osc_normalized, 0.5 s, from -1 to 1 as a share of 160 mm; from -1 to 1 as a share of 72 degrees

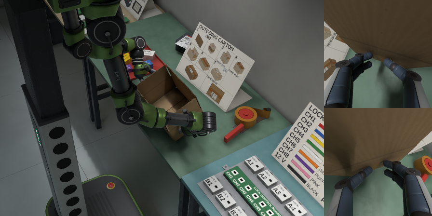R 464 -166 113, 40 65 -65, 91 -19 37, 25, tips 0 -21 145, 12 21 147, -12 21 147. L 452 139 114, 45 -61 -65, -89 -26 -37, 25, tips 0 22 145, 12 -21 147, -12 -21 147. Base. Camera -299 -1295 1513, 35 63 -69, 88 -47 1

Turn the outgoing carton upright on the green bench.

[-0.019, -0.029, -0.209, -0.010, 0.241, 0.003, 0.44, 0.000, -0.006, 0.004, 0.000, 0.000, 0.000, 0.000, 0.000, 0.000, -0.030, 0.009, -0.204, -0.011, 0.241, -0.002, 0.44, 0.000, 0.006, 0.003, 0.000, 0.000, 0.000, 0.000, 0.000, 0.000, 0.000, 0.000, 0.000]
